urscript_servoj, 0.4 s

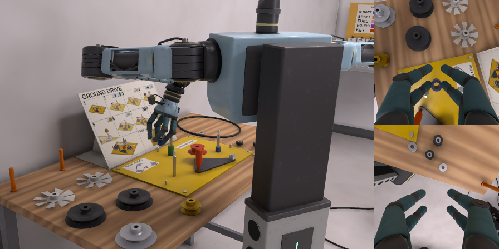R joints 92 92 -104 121 84 -80 70, 365 -391 165, 0 0 -100, 76 -65 0, 39, tips 19 -28 131, 19 28 131, -19 28 131, -19 -28 131. L joints 85 49 -104 128 -101 103 99, 317 225 157, -12 41 -91, 96 30 1, 14, tips 19 15 131, 19 -15 131, -19 -17 131, -19 17 131. Torso joints 782. Base. Camera -880 662 608, 87 -40 -30, -41 -91 2
servoj([1.5976, 1.6031, -1.8079, 2.1033, 1.4612, -1.3917, 1.2242]) # right
rq_move(165) # right
set_thumb([0.019, -0.028, 0.131]) # right
set_index([0.019, 0.028, 0.131]) # right
set_middle([-0.019, 0.028, 0.131]) # right
set_ring([-0.019, -0.028, 0.131]) # right
servoj([1.4812, 0.8545, -1.8140, 2.2427, -1.7571, 1.8002, 1.7235]) # left
rq_move(222) # left
set_thumb([0.019, 0.015, 0.131]) # left
set_index([0.019, -0.015, 0.131]) # left
set_middle([-0.019, -0.017, 0.131]) # left
set_ring([-0.019, 0.017, 0.131]) # left
set_torso([0.782])
set_base([0.000, 0.000, 0.0000])

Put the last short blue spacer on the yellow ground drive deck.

servoj([1.5997, 1.6046, -1.8058, 2.1059, 1.4633, -1.3948, 1.2248]) # right
servoj([1.5063, 0.6802, -1.8598, 2.2062, -1.6904, 1.7516, 1.8585]) # left
set_middle([-0.019, -0.009, 0.129]) # left
set_ring([-0.019, 0.009, 0.129]) # left
set_torso([0.781])
set_base([0.000, 0.000, 0.0001])
